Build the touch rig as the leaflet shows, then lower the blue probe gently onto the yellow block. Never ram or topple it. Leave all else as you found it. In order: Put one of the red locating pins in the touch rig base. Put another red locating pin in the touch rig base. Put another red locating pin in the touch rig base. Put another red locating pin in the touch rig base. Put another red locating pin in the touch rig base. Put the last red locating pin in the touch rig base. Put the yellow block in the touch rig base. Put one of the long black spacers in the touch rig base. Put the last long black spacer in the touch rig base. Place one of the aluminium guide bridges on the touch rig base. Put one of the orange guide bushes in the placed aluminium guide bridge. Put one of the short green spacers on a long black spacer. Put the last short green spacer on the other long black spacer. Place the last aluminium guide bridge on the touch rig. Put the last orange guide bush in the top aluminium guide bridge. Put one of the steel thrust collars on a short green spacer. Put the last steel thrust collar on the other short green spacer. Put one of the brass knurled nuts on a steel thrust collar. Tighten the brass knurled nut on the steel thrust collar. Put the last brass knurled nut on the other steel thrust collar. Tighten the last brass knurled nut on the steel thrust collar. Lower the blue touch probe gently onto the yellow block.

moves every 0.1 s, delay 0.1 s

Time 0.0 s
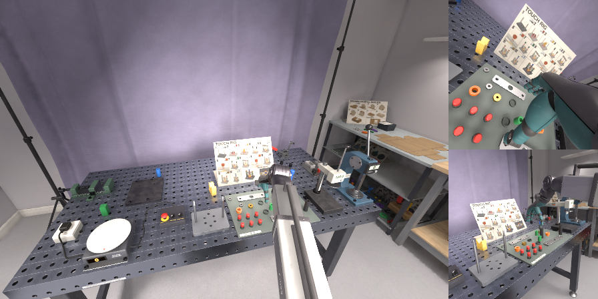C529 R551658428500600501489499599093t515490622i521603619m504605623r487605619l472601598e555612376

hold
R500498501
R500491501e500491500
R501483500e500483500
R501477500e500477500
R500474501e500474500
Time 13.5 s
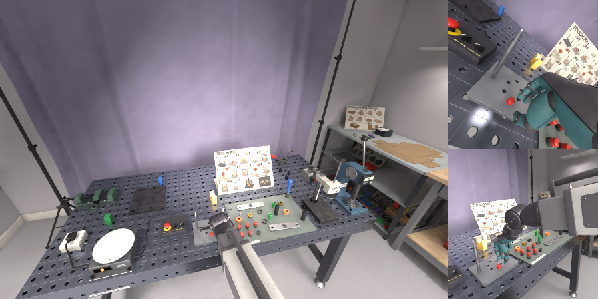C528 R490700403501600501490499600027t515527622i523569623m506568623r492530574l482531567e506646351

R546494512500510489500r500501503l500501502
R544503524499511488500l500501502
R538509531499510488500
R530512532499509489500
R522511527499506492500
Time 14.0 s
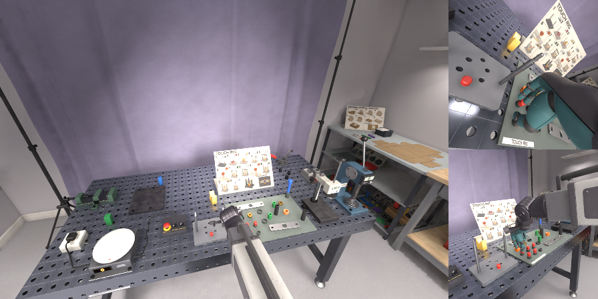C528 R511699410518598499507500600027t515527622i523569623m506568623r492532578l482532570e511646359

R514508519500503495500
R507505510500502498500
R502502504500501499500
hold
R501500501
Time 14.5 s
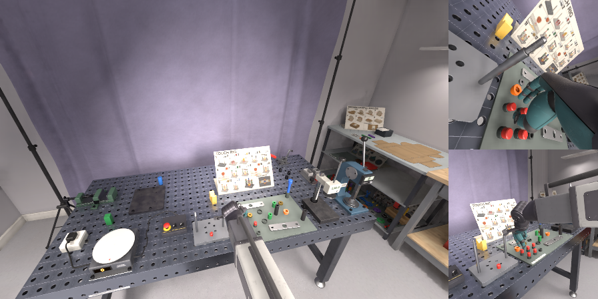C528 R518703418525597496513500599027t515527622i523569623m506568623r492532578l482532570e511649368

R501500501
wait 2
R499507501t500503500i500497500m500497500
R499514501t500505500i500496500m500496500
R499515500i500496500m500496500
R500512500t500504500i500495500m500496500
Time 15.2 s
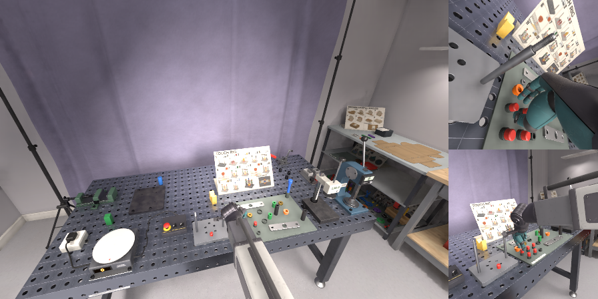C528 R518706419526597497513500599023t515529622i523566623m506566623r492532578l482532570e511652368

R500507501t500504500i500495499m500496500
Rt500504500m500496500
Rt500504500i500497499m500496500
Rt500499500i500499500m500495500
Rt500504498i500502500m500499499
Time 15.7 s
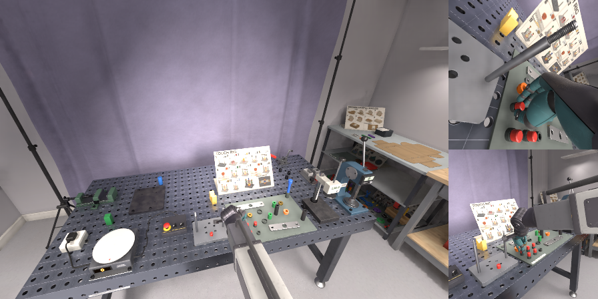C528 R518709419526597497513500599013t515533622i523561622m506561623r492532578l482532570e510655368

Rt501511496i500499500m500497498r500499497l501500498
Rt501514495i499498499m500496497r500499496l502499496
Rt500507498i500499500m500497499r500499496
Rt500506498i499498499m500495498r500499496l502499496
Rt500508498i499497500m500494498r500499496l502499496
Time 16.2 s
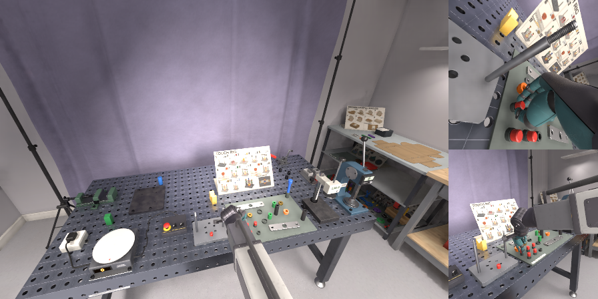C528 R518709419526597497513500599012t516535621i523562622m506561623r492531575l483531566e510655368

R501500501t500509497i499496499r500499496
R501497501m499493497r500499496l501499496
R501493500t500510497i500496499r500499496
R501489500r500499496l500500497
R501487502m500494498r500499496
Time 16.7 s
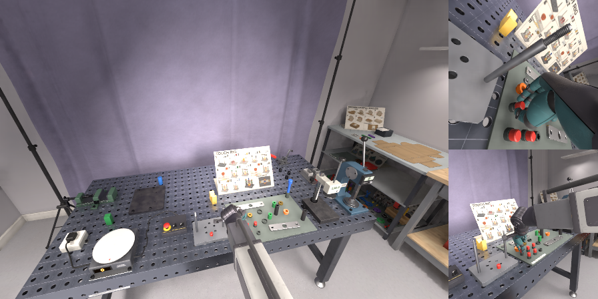C528 R518707418526597497513500599011t516535622i523561622m506560622r492529569l484530560e511652368

R500484508
R499482514r500500496l500501499
R496477522
R492474527
R485471531r500500497l501501499
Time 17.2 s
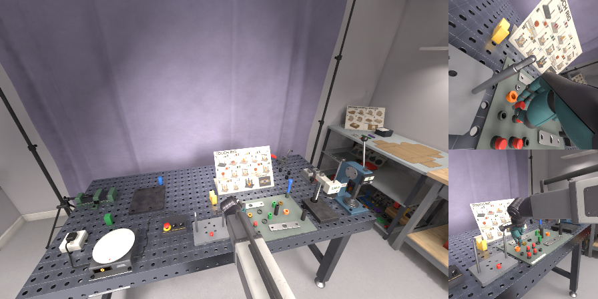C528 R517698424526597496513500599011t516535622i524562622m506561623r492529566l483530558e510646374

R478473531500499500500
R469480527500494500500
R462487522501488500500t500509497
R459501509501484501500t500510496i499495499m500493497
R459513495500483501500t500511496i499494499m500492497
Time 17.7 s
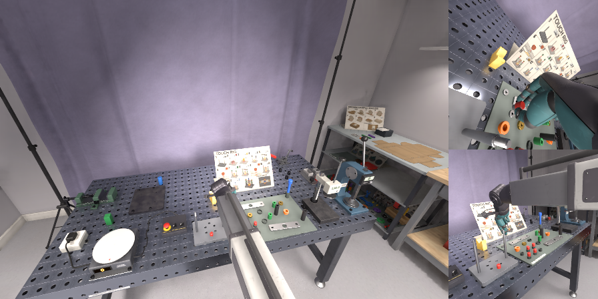C528 R502685439526596499504500600011t516535622i524562622m506561623r492529564l483531556e499635388

R466523482500486500500t500513495i499493498m500491496
R475529474500490501500t500514495
R483529470500494501500
R491526472
R495520478t500512496i499495499m499493497
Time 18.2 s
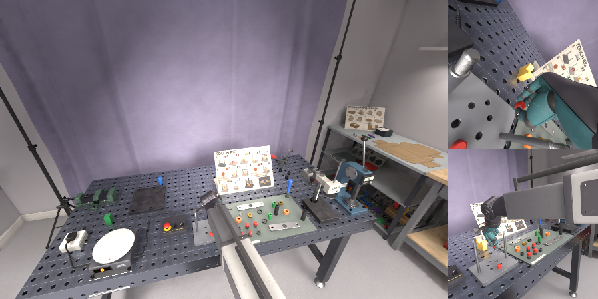C528 R485699428526596505482500598010t515535622i524561622m507560623r492529564l483531556e490648375

R498514485t500510496i499496499
R500507492t500509496m499494497
Rt500509497i499496499
hold
hold
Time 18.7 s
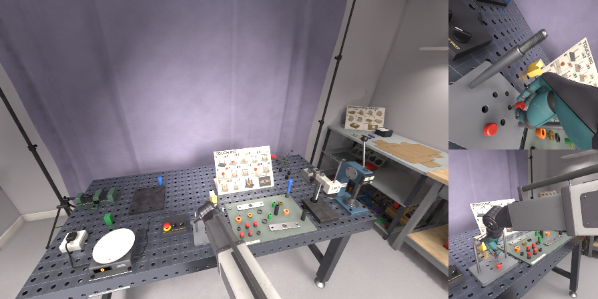C528 R484704422526597505482500598011t515535622i523561622m506560622r492529564l483531556e489651371

R501500501
hold
hold
R501501500501500502500
R501502500501500504500
R501503500501500504500
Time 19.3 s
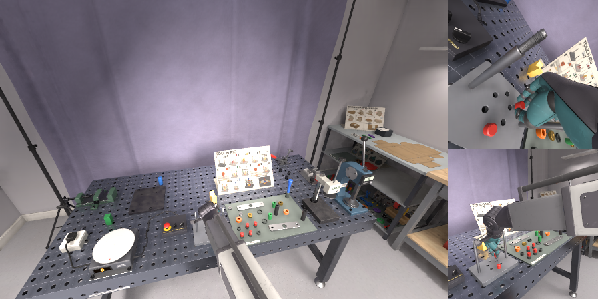C528 R484704422524597505482499598011t515535622i523561622m506560622r492529564l483531556e490651370

R500503500501500504500
R501504500
R501504500
R501504500
R501506500
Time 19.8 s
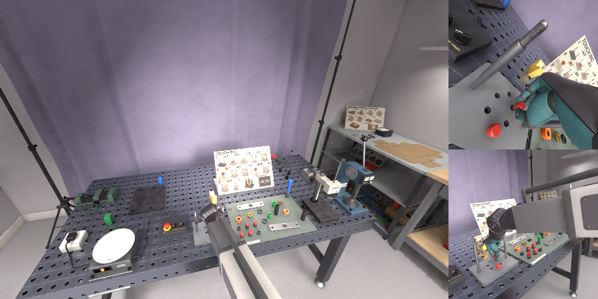C528 R483706422519598507482497598011t515535622i523561622m506560622r492529564l483531556e492653369

R501508501
R501509501
R501506501
hold
Rt499509497m500495498
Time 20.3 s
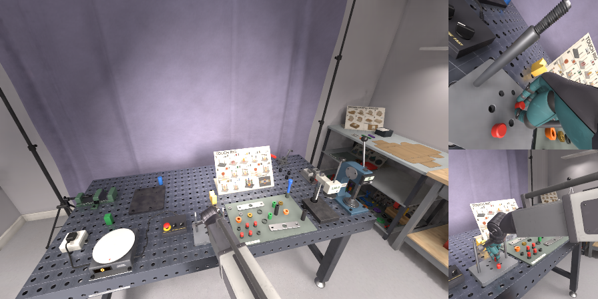C528 R484710422519598506482497598011t515535622i523561622m506560622r492529564l483531556e492656370

hold
hold
Rt500505498i500498499m500497499r500500499
R501499500t501500500i500501500m500499500r500500499
Rt500499500m500501500r499500500
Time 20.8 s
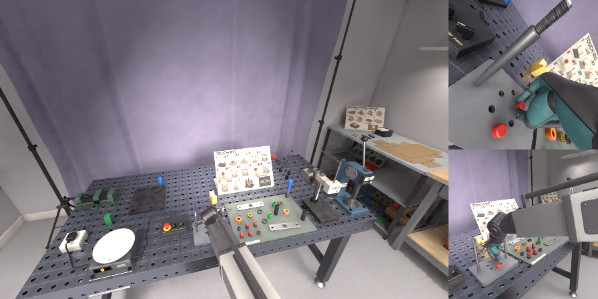C528 R484710422519598506482497598011t515534622i523561622m506560622r493529564l483531556e492656369

Ri500501500r499500500
R500500501t500499500i500501500m500501500r500500499
Rt500499500i500501500m500501500r500500499
Rt500495500i500505501m500506500r500500501l500500501
Rt500494500r499501507l500500502
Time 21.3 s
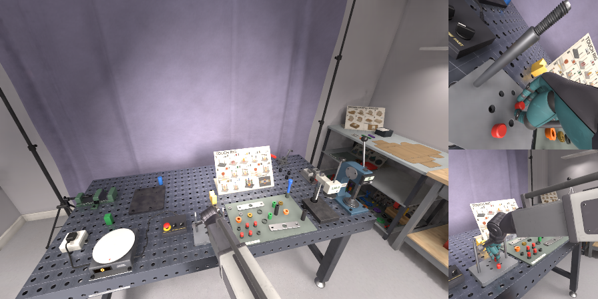C528 R483709422519598506482497598015t515533622i523563622m506562623r492529564l483531556e492656370

Rt500498500i500502500m500502500r499501506l499500507
Rt500498500i500502500m501502500l499500510
R501499501t500499500m501502500r500502507l499501507
R501494501t500498500r500501503
R501487501r500501503l500501502
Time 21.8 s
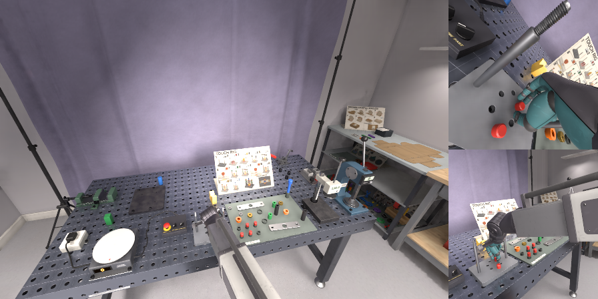C528 R483709422519598507482497598025t515528622i523567623m506567623r492530572l482531565e492656370

R499481509500501502500r500501503l500501505
R496476524499502505500
R503475534498503506500
R516476537497503507500r500500501
R532480533498503508500
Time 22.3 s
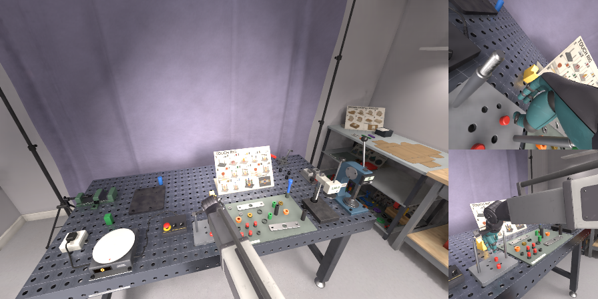C528 R484697433513599504485498599027t515527622i523568623m507569623r492532578l482532570e495644383

R545488523498503508500
R552495512498503507500
R554500504499503506500
R553504497
R552508491500501501500
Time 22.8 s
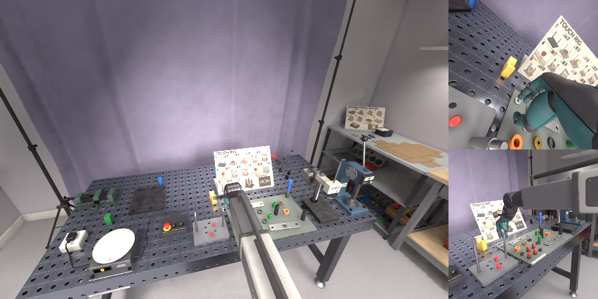C528 R509693441500600500490500600027t515527622i523568623m507569623r492532578l482533570e521642388

R550510485
R548512481
R544513477
R538513475
R530511478
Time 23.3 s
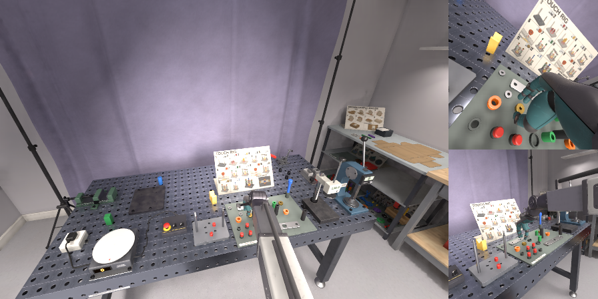C528 R532699432500600501491499600027t515527622i523568623m507569623r492532578l482533570e539646380

R521509483
R511506490
R504502496
hold
hold
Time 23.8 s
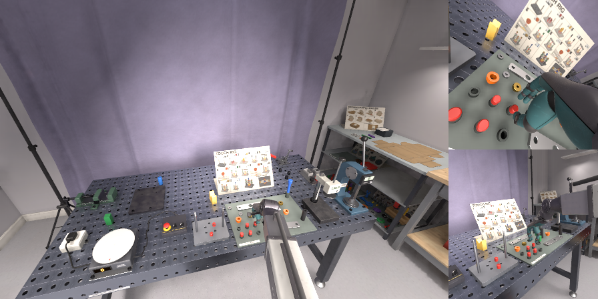C528 R542703424500600500491500600027t515527622i523568623m507569623r492532578l482533570e546649372

hold
R500500501
hold
hold
R499500501
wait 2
R500502500i500499500
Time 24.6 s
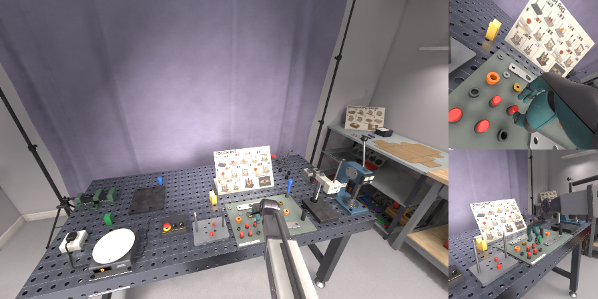C528 R542703424500600500491500600027t515527622i523568623m507569623r492532578l482533570e546649372

R500508500t500504500i500496500m500497500
R500513500t500505500i500494500m500495500
R500514500t500505500i500494499
R500512500t500504500i500494499m500495500
R500507500t500504500m500495500
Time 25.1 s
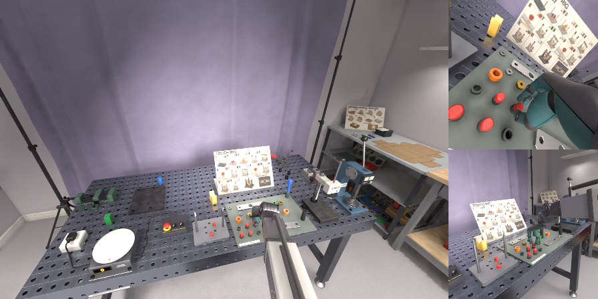C528 R542708424500600500491500600017t515531622i523562623m507564623r492532578l482533570e546653372

Rt500504500i500498500m500495500
Rt500499500i500503501m500495500
Rt501505498i500499500m500498499r500500499l501500500
Rt501510496i499496499m499496497r500499496l501499497
Rt501508497i500497499m499497498l502499496
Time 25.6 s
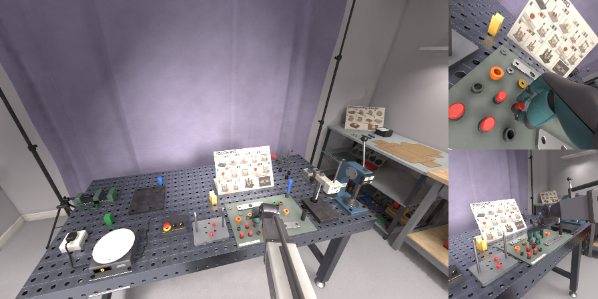C528 R542709424500600500491500600012t515534622i524561622m507561623r492531577l482532570e546654372

Rt500507498r500499496
Rt500508497i499497499m500495498r500499496l502500496
Rt500509497i499496499m500494497r500499496l501499496
Rr500499496
Rr500499496l501499496
